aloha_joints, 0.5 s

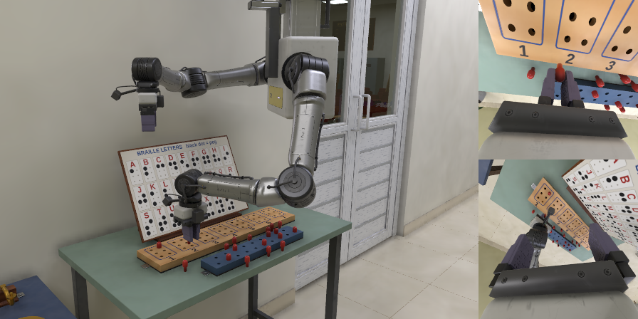R joints 81 -15 -73 56 72 -101 68, 540 177 396, 0 0 -100, 0 -100 0, 94. L joints 10 33 -28 99 34 -92 -27, 419 286 61, 0 0 -100, -82 -57 0, 14. Torso joints 508. Base. Camera 457 1499 581, -15 -96 -22, -99 15 1
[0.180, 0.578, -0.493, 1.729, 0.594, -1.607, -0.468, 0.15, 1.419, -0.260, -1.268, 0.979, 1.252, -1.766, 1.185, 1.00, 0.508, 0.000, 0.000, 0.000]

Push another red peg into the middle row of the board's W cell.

[0.423, 0.454, -0.544, 1.373, 0.589, -1.552, -0.587, 0.00, 1.418, -0.260, -1.268, 0.981, 1.252, -1.767, 1.186, 1.00, 0.508, 0.000, 0.000, 0.000]
